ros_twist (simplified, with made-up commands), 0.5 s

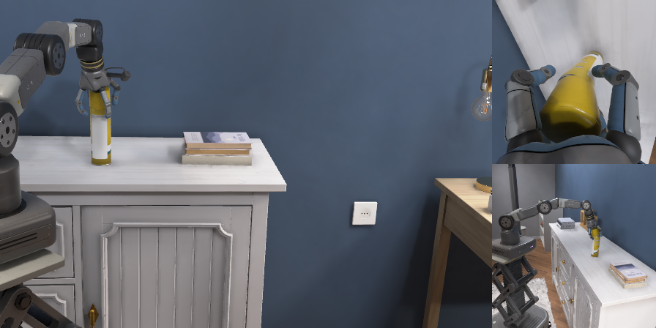R 561 297 1049, 33 18 -93, -92 30 -26, 72, tips 0 -43 123, 42 0 123, 0 42 123, -41 0 123. Camera -658 -1117 1462, 77 57 -29, 61 -79 5

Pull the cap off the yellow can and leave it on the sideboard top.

twist: {linear: {x: 0.000, y: -0.003, z: 0.051}, angular: {x: 0.09, y: -0.18, z: 0.00}}
gripper: {position: 0.079}
thumb: {thumb_x: 0.000, thumb_y: -0.007, thumb_z: 0.000}
index: {index_x: 0.004, index_y: 0.000, index_z: -0.001}
middle: {middle_x: 0.000, middle_y: 0.007, middle_z: 0.001}
ring: {ring_x: -0.006, ring_y: 0.000, ring_z: 0.000}
